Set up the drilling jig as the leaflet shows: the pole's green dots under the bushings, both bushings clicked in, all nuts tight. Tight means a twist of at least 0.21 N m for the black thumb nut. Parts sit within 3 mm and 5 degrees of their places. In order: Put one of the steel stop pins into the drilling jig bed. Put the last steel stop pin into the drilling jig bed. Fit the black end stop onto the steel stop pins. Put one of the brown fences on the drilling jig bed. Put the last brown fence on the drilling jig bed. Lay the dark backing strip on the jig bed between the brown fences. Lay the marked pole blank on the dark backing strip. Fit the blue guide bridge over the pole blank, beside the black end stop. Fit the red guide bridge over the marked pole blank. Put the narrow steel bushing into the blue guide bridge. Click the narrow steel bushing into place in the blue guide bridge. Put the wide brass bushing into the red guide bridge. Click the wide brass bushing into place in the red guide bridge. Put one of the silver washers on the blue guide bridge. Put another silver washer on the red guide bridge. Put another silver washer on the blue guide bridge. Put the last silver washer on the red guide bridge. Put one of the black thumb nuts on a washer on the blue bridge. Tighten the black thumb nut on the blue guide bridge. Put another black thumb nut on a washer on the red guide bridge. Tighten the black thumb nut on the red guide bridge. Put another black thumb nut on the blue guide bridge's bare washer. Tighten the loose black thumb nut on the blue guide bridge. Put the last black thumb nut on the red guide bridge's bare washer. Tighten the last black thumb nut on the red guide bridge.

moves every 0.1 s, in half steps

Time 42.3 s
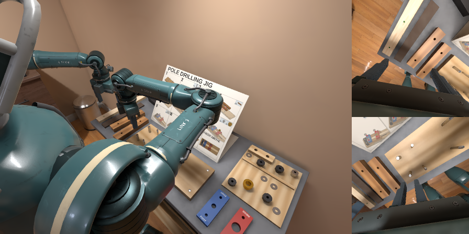C542 R454625380499600500542500409021e518573341 L419622414500600500592500462110e346559394

hold
hold
hold
B500500496
B500500484
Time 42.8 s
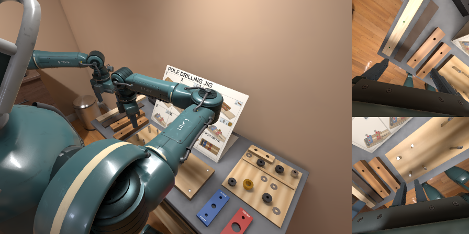C542 R454625380499600500542500409021e518573341 L420622414500600500592500462110e347559394

B500500468
B500500453
B501500443
B501499436
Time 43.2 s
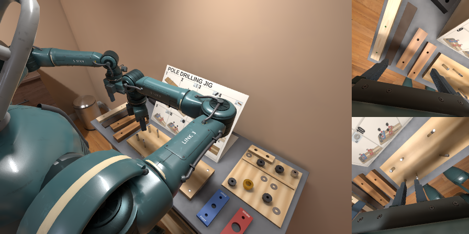C542 R466625374499600500529500404021e524573327 L437622413500600500586500450110e362559403

B501499434
R500500498 B501500436
B500500443
B500500455
